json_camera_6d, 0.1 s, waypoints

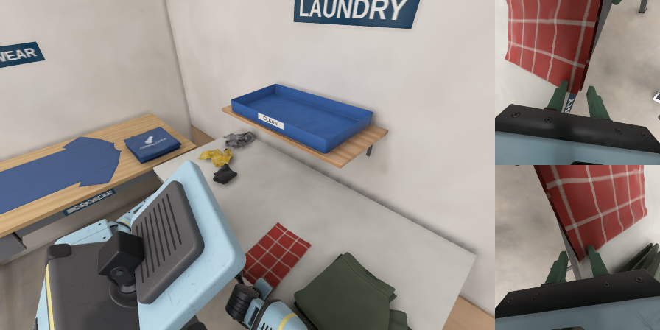R 66 448 835, 40 35 85, 60 -79 5, 38. L -47 390 918, 53 45 72, -52 84 -14, 37. Base. Camera 860, -6 -80 -59
{"right": {"position": [0.066, 0.448, 0.835], "rotation": [-0.690, -0.492, 0.531, 0.605, -0.795, 0.049], "gripper": 0.038}, "left": {"position": [-0.047, 0.390, 0.918], "rotation": [0.668, 0.303, -0.680, -0.523, 0.841, -0.138], "gripper": 0.037}, "base": [0.000, 0.000, 0.000]}

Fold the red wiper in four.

{"right": {"position": [0.057, 0.454, 0.830], "rotation": [-0.690, -0.493, 0.531, 0.606, -0.794, 0.050], "gripper": 0.038}, "left": {"position": [-0.048, 0.393, 0.919], "rotation": [0.668, 0.304, -0.680, -0.524, 0.840, -0.139], "gripper": 0.037}, "base": [0.000, 0.000, 0.000]}
